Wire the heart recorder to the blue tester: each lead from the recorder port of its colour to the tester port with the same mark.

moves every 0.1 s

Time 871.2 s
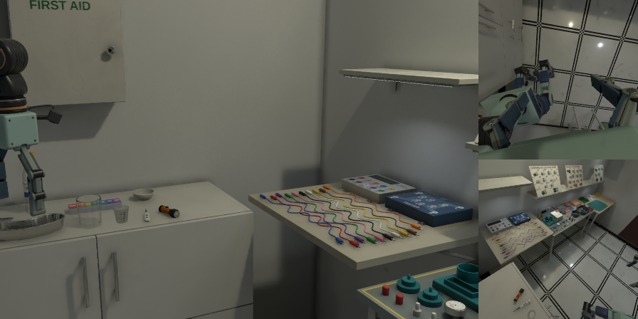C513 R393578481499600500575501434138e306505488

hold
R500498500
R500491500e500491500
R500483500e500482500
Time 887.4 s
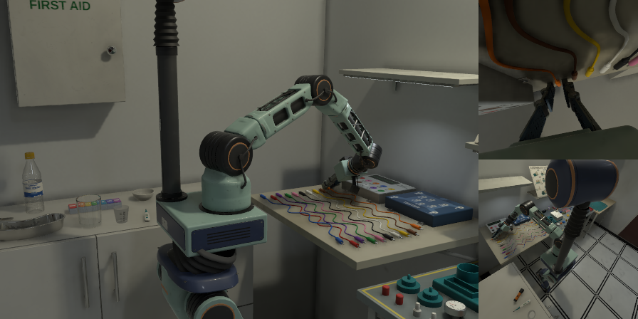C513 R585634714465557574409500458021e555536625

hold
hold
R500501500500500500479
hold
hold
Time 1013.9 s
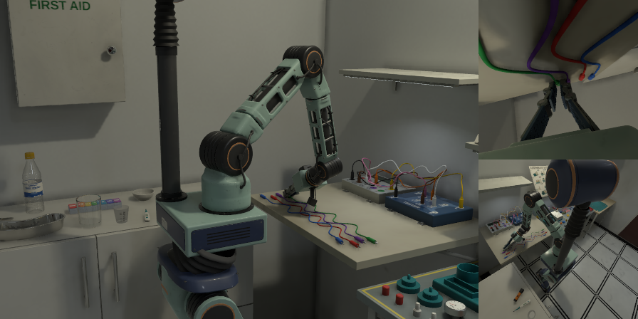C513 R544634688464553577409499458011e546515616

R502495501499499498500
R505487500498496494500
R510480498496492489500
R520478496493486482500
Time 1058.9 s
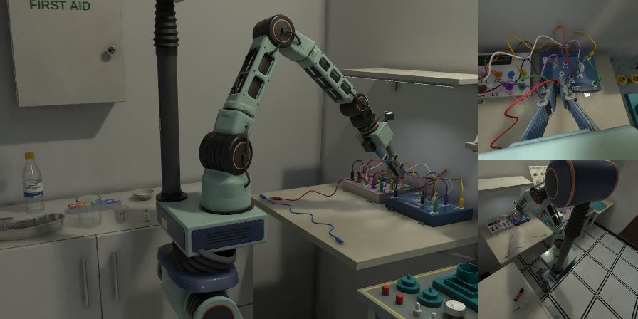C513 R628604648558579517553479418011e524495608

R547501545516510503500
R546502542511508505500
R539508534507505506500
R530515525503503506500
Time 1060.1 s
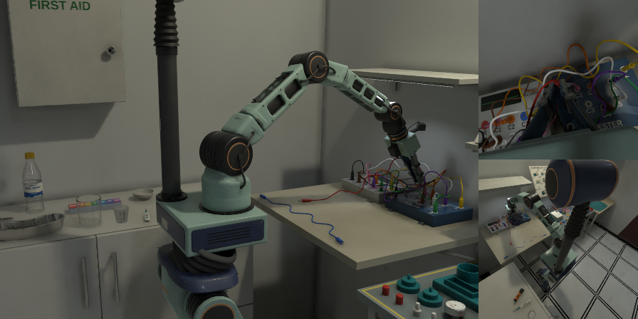C513 R654615670548585522541500409011e550519617

hold
R500504499499500499500
R500508499
R499509499
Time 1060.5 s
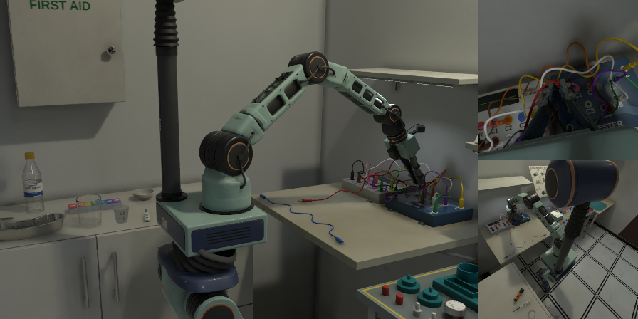C513 R654617670549584522541499409011e550520617

R500507500
R500507500
R500508500
R500509500
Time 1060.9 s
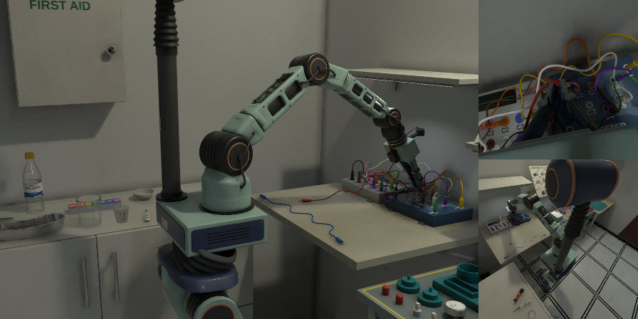C513 R654620670550584522541499409011e551521618

R499512499499500501500
R498514499498500502500
R498515499498500503500
R498516498
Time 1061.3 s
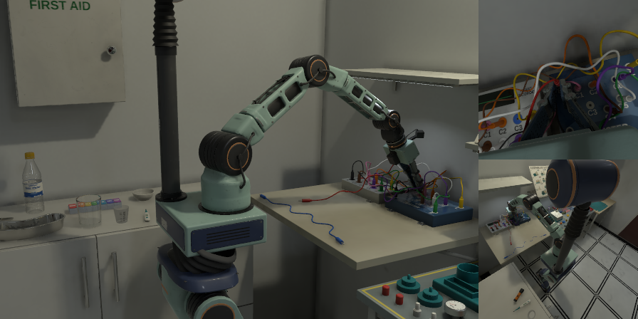C513 R654621670549584521541499409011e551522619

R497516498
hold
R498514499
R498509499498500503500
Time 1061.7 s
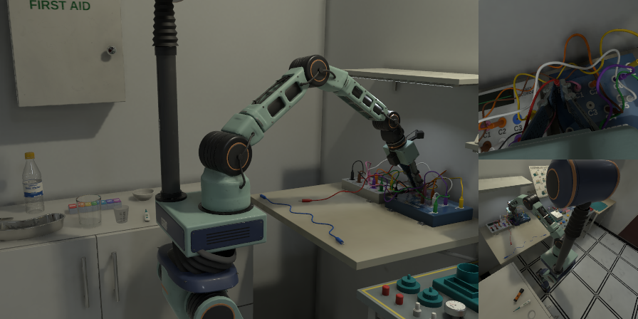C513 R654622670550584522541499409011e551522618

R499505499499500501500
R499504499
hold
hold
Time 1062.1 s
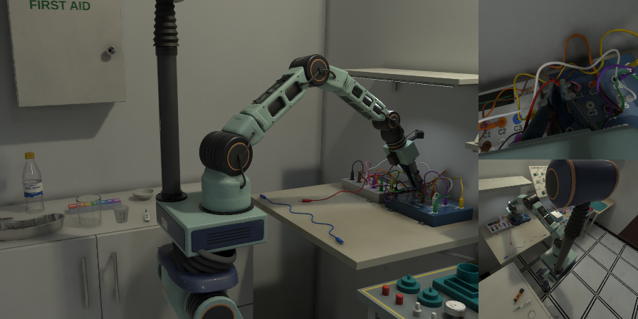C513 R654622670550584522541499409011e551522618

R500502500499500501510
R500501500
hold
R500499500
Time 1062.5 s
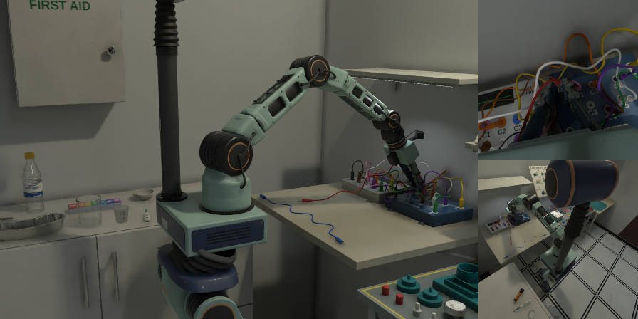C513 R653622670549585521541499409021e551522618

R500499499
hold
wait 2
R499502499501500500500
R498505499501500501500
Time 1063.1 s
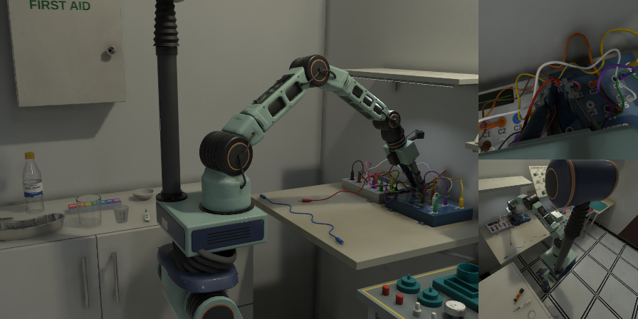C513 R653622670549584521541499409021e551522618

R503505501
R509504504
R513503506
R513501507
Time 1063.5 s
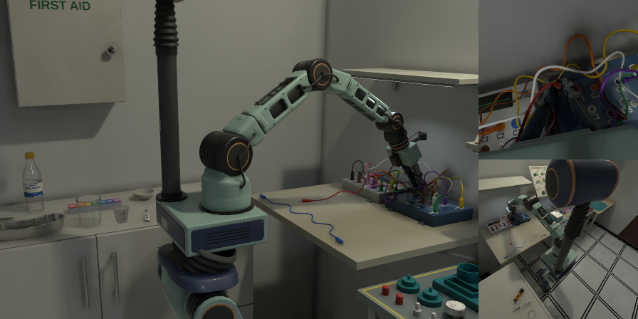C513 R656623671548585522541500409021e554525618

R511498506
R509494504
R502494501
R495495498
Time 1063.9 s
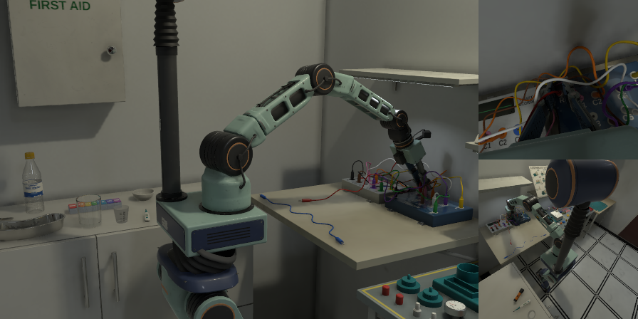C513 R659622672548585521541500409021e555527619

R490497497
R488500495
R489501495
R491501495
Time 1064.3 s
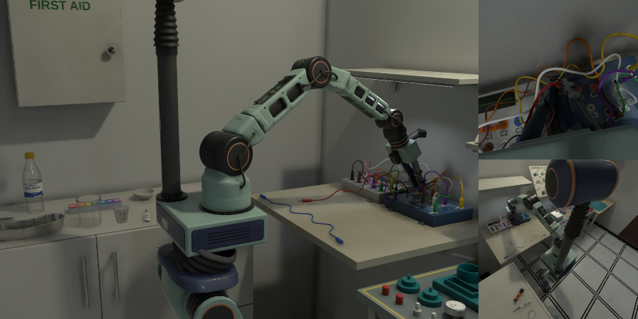C513 R654621670548585522541500409021e552523618

hold
hold
R500501500
hold
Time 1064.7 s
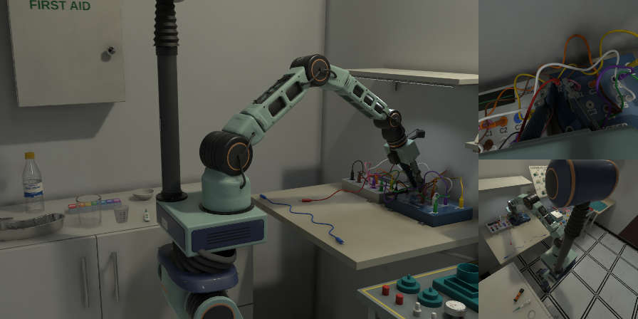C513 R653621670548585522541500409021e551522617

hold
R500500500500500500480
hold
hold
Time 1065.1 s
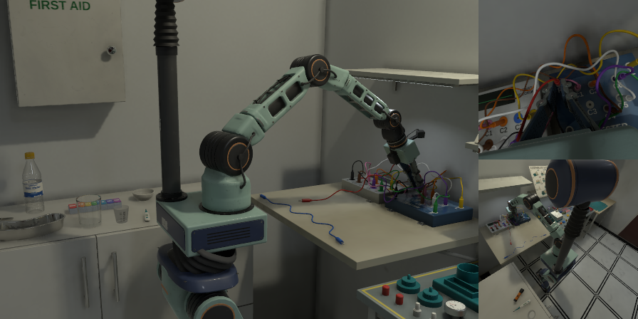C513 R653621670548585522541500409014e551522618

hold
hold
hold
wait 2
R499502500
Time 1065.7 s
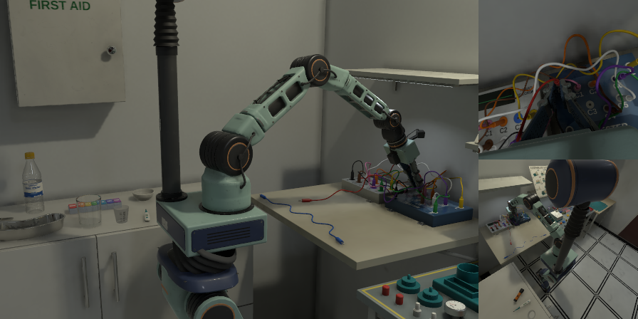C513 R653621670548585522541500409010e551522617

R499504500500500501500
R499509499499500502500
R498514499499500503500
R498515499
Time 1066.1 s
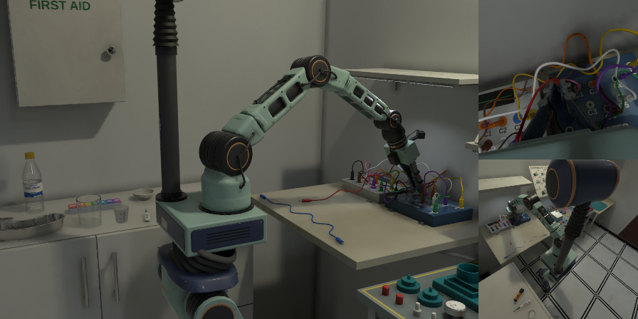C513 R654622670548585522541500409010e552522618

R497514499
R497514499498500503500
R498513499
R499507499499500502500
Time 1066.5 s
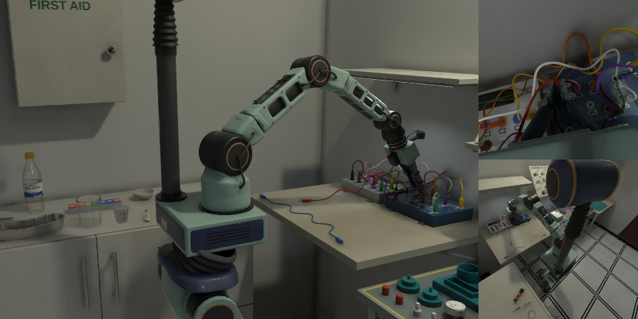C513 R654622670548585522541500409010e552522618

R499502500500500501500
R499501500500500500500
hold
hold
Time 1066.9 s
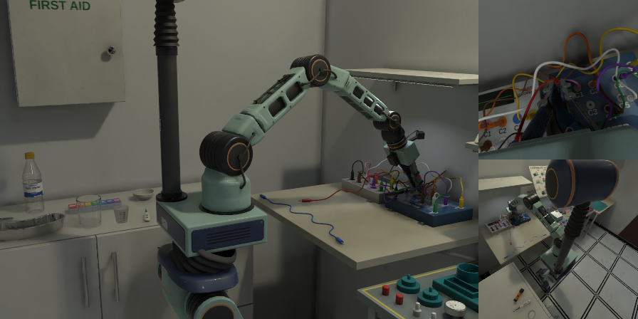C513 R653622670549584522541500409010e552522617

R500501500499500501510
hold
hold
R500499500
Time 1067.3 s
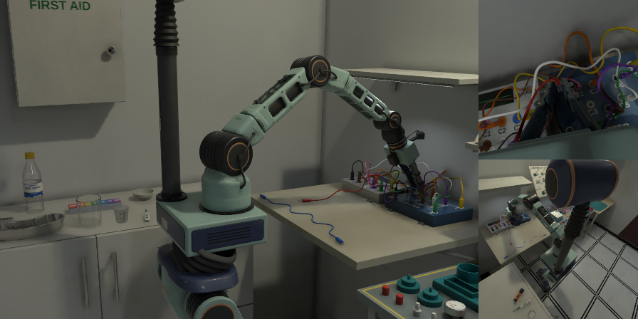C513 R653622670548585522541500409021e552522618

hold
hold
hold
R500496500501500499500
R500490500501500498500
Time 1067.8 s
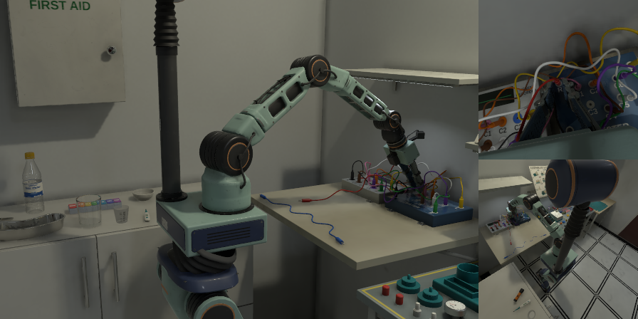C513 R653622670548585522541500409021e551521617

R500479499502500495500
R499469499503500493500
R498461500504500492500
R499460500504500492500
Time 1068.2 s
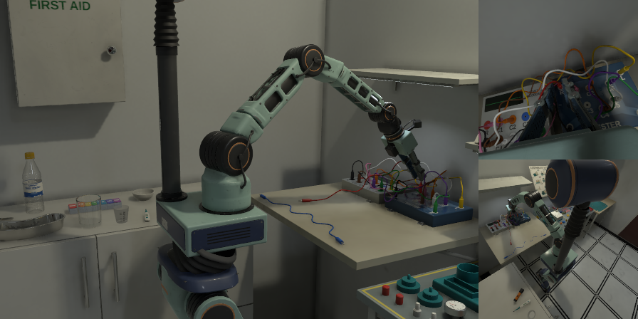C513 R653612669555580525541500409021e545513615

R500469499503500494500
R500480500501500496500
R500490501500500498500
hold
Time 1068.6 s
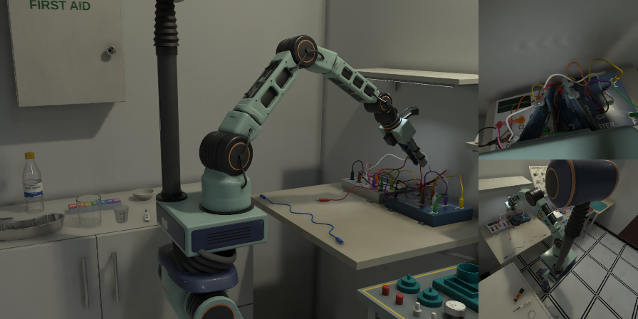C513 R653600670561574528542500409021e541508614

hold
R500501499
R499500499
R493499497500501502500
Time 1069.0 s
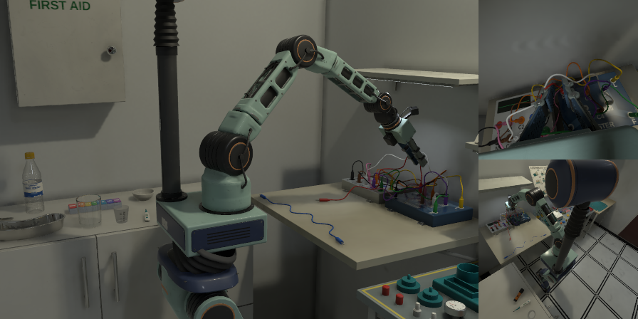C513 R653600669561574528541500409021e541508614

R484498495499502505500
R468496492498503510500
R453495490497504514500
R440496490497505518500
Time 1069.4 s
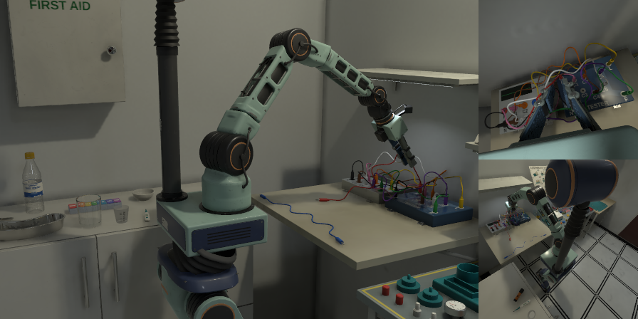C513 R640599666552582523537503407021e535503612

R433500492496506521500
R433511498495507524500
R435522504494508527500
R441533511494508529500
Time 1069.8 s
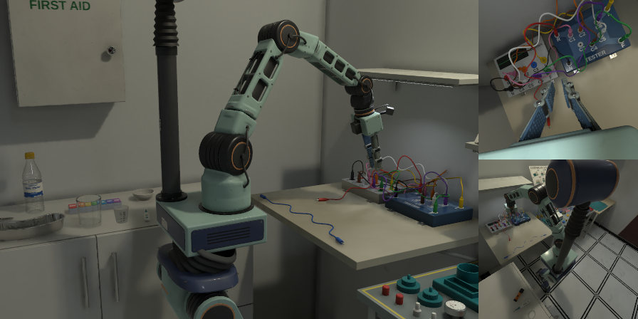C513 R611602665524596514526507404021e528499611

R449541517494508530500
R459545522493508533500
R469542525493507534500
R476536522494508534500
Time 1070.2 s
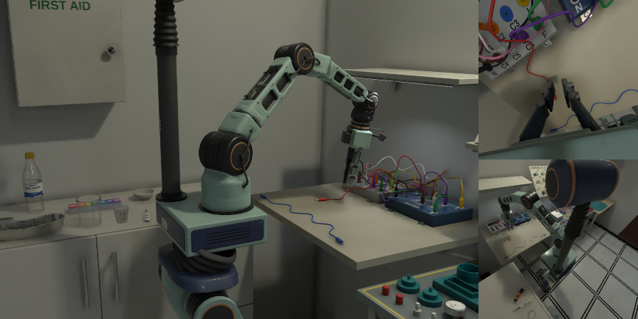C513 R594617672485599504512506401021e543517623

R482526517494508531500
R488516510496506524500
R493511505498504516500
R497505501499502508500
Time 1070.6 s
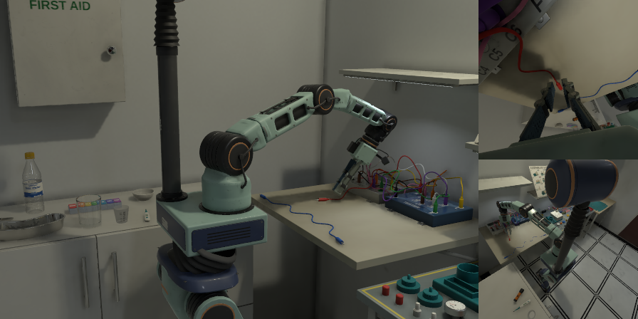C513 R588627678446584500501500400021e558545627

hold
hold
R500501500
R499501500
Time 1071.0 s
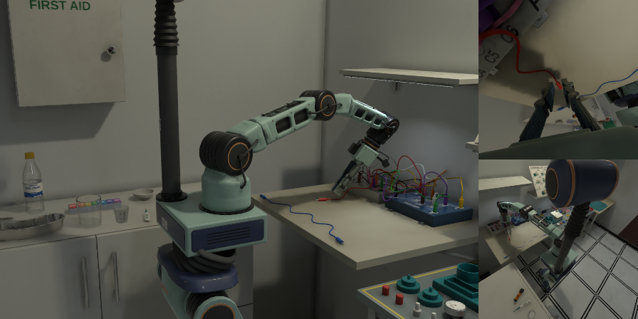C513 R587627679444583500500500400021e559547627

R494501501500497500500
R489502502500494500500
R483506503500493500500
R480508503500492500500
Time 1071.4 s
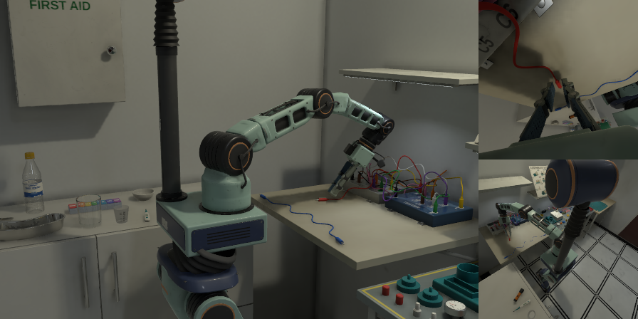C513 R583628679444583496507500400021e557545629

R482510502500494500500
R489512500
R494510500
R497506500
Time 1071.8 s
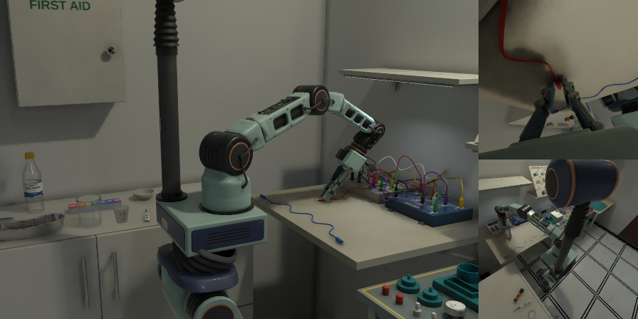C513 R577633680445583493512500401021e554544631

hold
hold
R500502500500500500480
hold
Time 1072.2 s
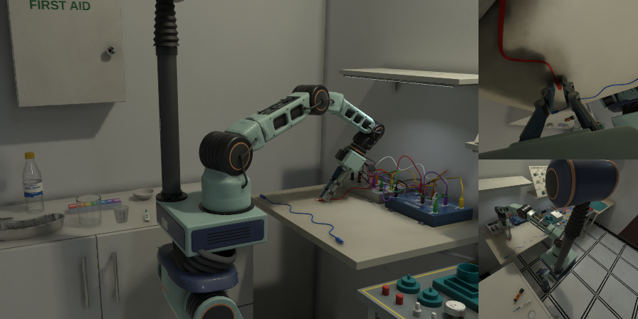C513 R577633680445583493512500401020e554544631

hold
hold
hold
hold
